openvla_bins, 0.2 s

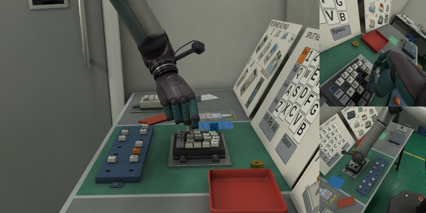R 72 53 927, 24 95 20, 22 15 -96, 5, tips 18 32 107, 18 60 108, 6 45 62, -11 42 56, -22 42 51. Base. Camera 341, -5 -97 -24

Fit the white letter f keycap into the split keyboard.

134 129 128 133 150 149 0 128 128 128 128 128 128 128 128 128 128 128 128 128 128 128 128 128 128
